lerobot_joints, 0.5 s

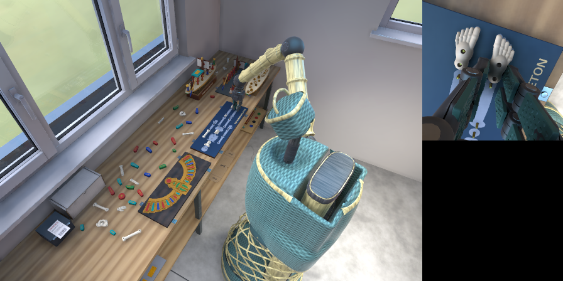R joints 143 32 -8 103 -33 -37 77, 684 -524 35, 1 0 -100, -98 -22 -1, 20. Torso joints 523. Base. Camera -178 785 1348, 44 -52 -73, -76 -65 1
{"j1.pos": 142.7, "j2.pos": 32.3, "j3.pos": -8.2, "j4.pos": 102.6, "j5.pos": -32.9, "j6.pos": -37.1, "j7.pos": 76.9, "grip.pos": 18, "t1.pos": 522.8, "forward.pos": 0.0, "left.pos": 0.0, "turn_left.pos": 0.0}

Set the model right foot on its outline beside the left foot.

{"j1.pos": 142.0, "j2.pos": 32.3, "j3.pos": -8.3, "j4.pos": 102.7, "j5.pos": -32.9, "j6.pos": -36.3, "j7.pos": 76.9, "grip.pos": 14, "t1.pos": 522.6, "forward.pos": 0.0, "left.pos": 0.0, "turn_left.pos": 0.0}
